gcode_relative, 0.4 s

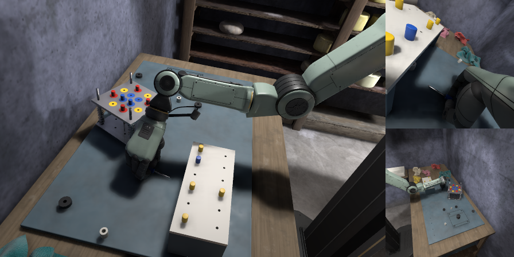R 687 200 891, 0 0 -100, 26 96 0, 1, tips 22 40 128, 25 68 130, 8 53 88, -13 48 79. Base. Camera 547 664 1493, 5 -75 -66, -98 -17 12

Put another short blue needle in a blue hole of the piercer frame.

G91 G1 X0.1 Y0.0 Z18.2 A0.0 B0.0 C0.0 S0.0
M100 (thumb) 0.4 1.2 0.3
M100 (index) 0.0 -1.4 0.2
M100 (middle) 0.1 0.1 -4.9
M100 (ring) 0.0 0.1 -3.5
